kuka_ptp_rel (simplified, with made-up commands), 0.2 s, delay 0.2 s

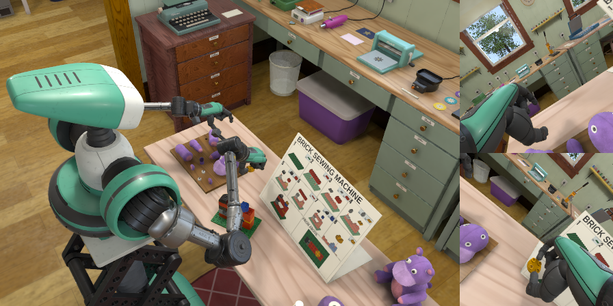R joints 39 25 -48 112 16 -90 50, 480 -33 147, 2 1 -100, 100 3 2, 15, tips 17 26 107, 18 67 108, 6 45 63, -10 42 56, -22 42 51. L joints 27 59 -39 112 22 -40 52, 548 239 140, 38 -17 -91, -91 8 -40, 32, tips 15 -14 124, 15 -80 125, 6 -44 74, -10 -40 66, -21 -39 59. Torso joints 306. Base. Camera -188 -869 1254, 41 60 -69, 82 -57 -1

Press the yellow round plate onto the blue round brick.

R: PTP_REL {A1 -4.33, A2 7.88, A3 3.19, A4 6.25, A5 6.21, A6 4.88, A7 -5.34}
R: GRIP(0.1)
L: PTP_REL {A1 -0.01, A2 -0.01, A3 0.01, A4 0.06, A5 -0.05, A6 -0.06, A7 0.03}
